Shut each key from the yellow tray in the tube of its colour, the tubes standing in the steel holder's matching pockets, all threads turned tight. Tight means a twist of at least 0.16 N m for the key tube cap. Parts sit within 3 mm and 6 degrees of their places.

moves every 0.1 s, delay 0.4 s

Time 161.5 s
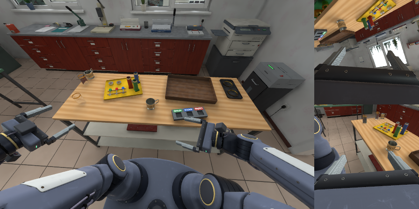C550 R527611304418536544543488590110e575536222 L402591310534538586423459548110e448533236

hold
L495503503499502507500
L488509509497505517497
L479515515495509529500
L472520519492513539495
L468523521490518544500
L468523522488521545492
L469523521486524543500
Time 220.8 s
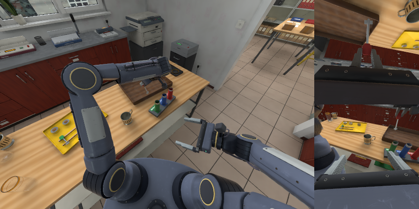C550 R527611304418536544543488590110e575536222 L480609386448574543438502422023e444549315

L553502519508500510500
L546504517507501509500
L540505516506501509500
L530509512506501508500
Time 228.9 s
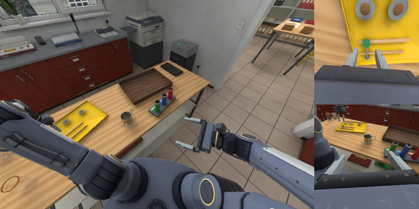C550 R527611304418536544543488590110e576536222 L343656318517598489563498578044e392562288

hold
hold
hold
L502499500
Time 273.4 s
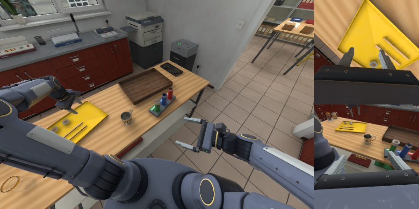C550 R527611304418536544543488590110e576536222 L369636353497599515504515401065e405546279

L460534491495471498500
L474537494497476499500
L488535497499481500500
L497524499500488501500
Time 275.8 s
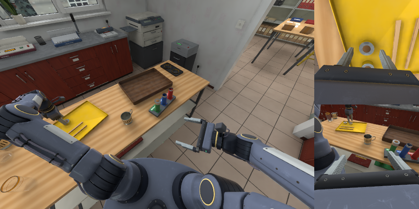C550 R527611304418536544543488590110e576536222 L336662346500600500572500430068e386573294

L501506499
hold
hold
L501498500501500500500
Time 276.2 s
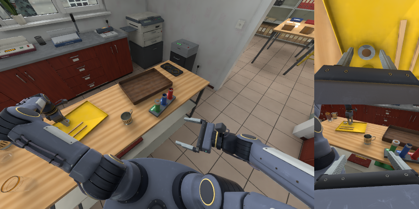C550 R527611304418536544543488590110e576536222 L336668346500600500572500430068e385576294

hold
hold
L501499499500500500460
L501499499500500500460
L501499499500500500460
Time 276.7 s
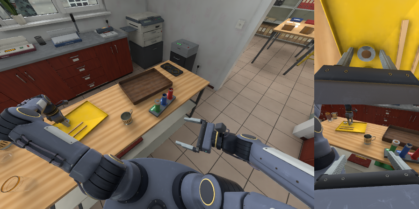C550 R527611304418536544543488590110e576536222 L336669346500600500572500430068e384577294

hold
L501499500500500500460
L501499500500500500460
L501499499500500500490
L501499499500500500490
L501496499500499500490
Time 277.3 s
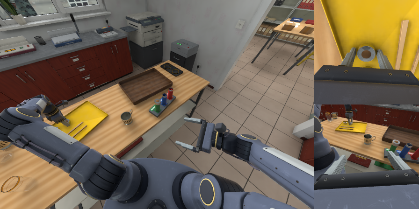C550 R527611304418536544543488590110e576536222 L336669346500600500572500430048e384577294

L501483499500497501500
L502467500500493501500
L508452502501483500500
L518446504503474500500
L535453508505470500500
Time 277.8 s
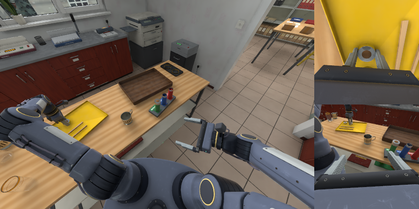C550 R527611304418536544543488590110e576536222 L336669346500600500572500431044e384577294

L551463513507468500500
L559474515508469499500
L562478516508470498500
L565481516509471497500
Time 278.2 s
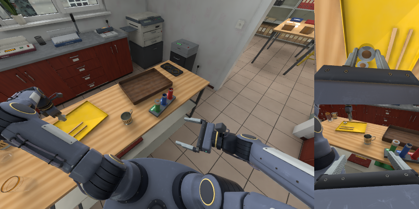C550 R527611304418536544543488590110e576536222 L339653347499600502585501448044e390567292

L565483516509471497500
L564485516509472497500
L563486516509473496500
L563487516508474495500
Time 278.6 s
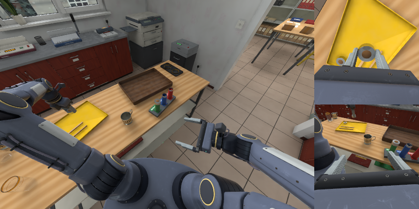C550 R527611304418536544543488590110e576536222 L362640353497599511599504490044e403550287

L565488517508473493500
L564490516506473493500
L564491515505473492500
L565492515504473492500
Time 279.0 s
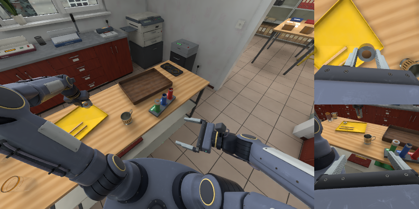C550 R527611304418536544543488590110e576536222 L388634360494597522595500530044e415541281

L566493515503473491500e506502515
L566494515502473491500e507505522
L565496514500473491500
L566498514499473491500
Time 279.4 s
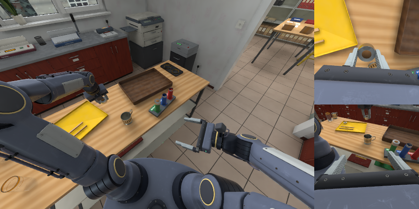C550 R527611304418536544543488590110e576536222 L414630367492596528577488563044e420538280

L566499514498472491500
L564500513496473491500
L566501513495472491500
L565502512494473492500
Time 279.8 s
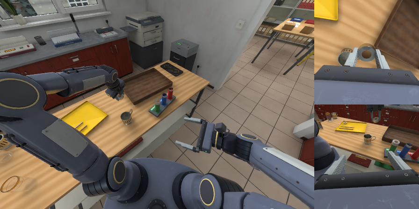C550 R527611304418536544543488590110e575536222 L441628373493596527546479586044e424539289

L565502512494473493500
L562503512493473494500e540520535
L560504511493473495500e541523532
L560507511494473496500e544526529
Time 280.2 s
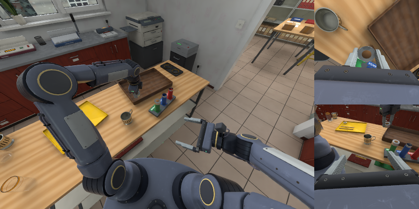C550 R527611304418536544543488590110e575536222 L468628379495598520507481598044e434543304

L555509510494474497500
L542513508496477497500
L525516505498483498500
L510511502499490499500
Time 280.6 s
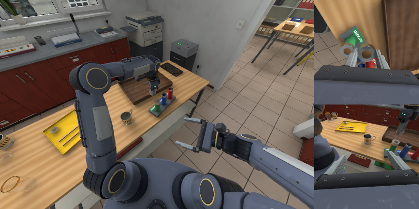C550 R527611304418536544543488590110e575536222 L495630384497600508467492594044e451551318

hold
hold
hold
L499499499
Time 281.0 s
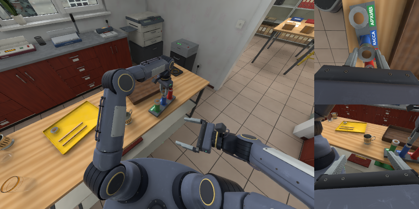C550 R526611304418536544543488590110e575536222 L512635387499600501439499579044e465561326

L499499499
L498499499
hold
L498499499
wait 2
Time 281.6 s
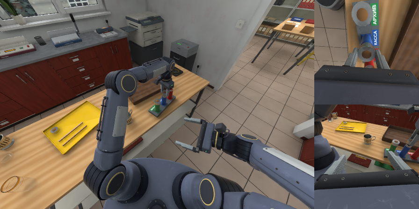C550 R527611304418536544543488590110e575536222 L513636388499600500436500577044e467562327

L500504499
L500508499500500499500
L500510499
L499507500
L499504499
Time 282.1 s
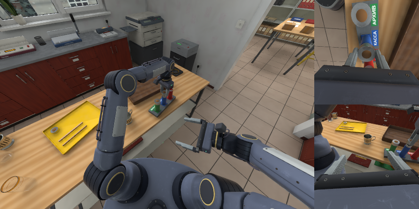C550 R527611304418536544543488590110e575536222 L513636388499600500436500577044e466562327

hold
hold
hold
hold
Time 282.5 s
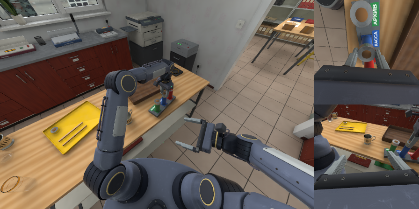C550 R527611304418536544543488590110e575536222 L513640388500600500436500577044e466562327

L499501499500505500500
L499502499500522500500
L499502499501539501500
L499503499501548501500
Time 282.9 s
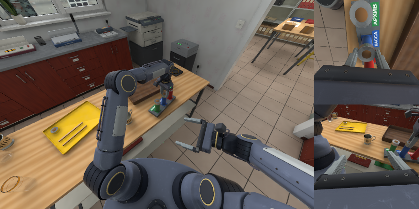C550 R527611304418536544543488590110e575536222 L513640388501600500436500577044e466562327

L499503499500550500500
L499503500500550500500
L499503499501550501500
L499503499501550501500
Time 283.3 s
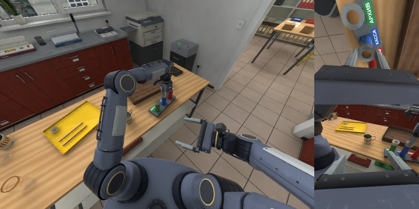C550 R527611304418536544543488590110e575536222 L513640388500600500460500592044e465563328

L499503499500551500500
L499503499500552500500
L499503499500551500500
L499503499500550500500
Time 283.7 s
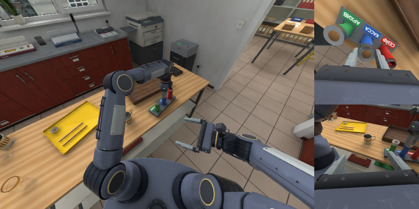C550 R527611304418536544543488590110e575536222 L513640388500600500529500596044e463565330

L499503499500550500500
L499503499500550500500
L499503499500550500500
L499502499500551500500
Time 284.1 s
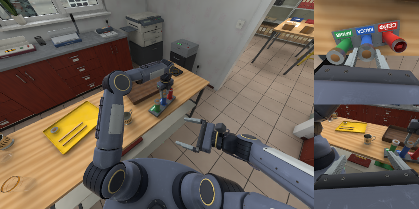C550 R527611304418536544543488590110e575536222 L513640388500600500585500553044e460567331

L499502499500550500500
L499503499500551500500
L498503499500551500500
L498502499501551500500
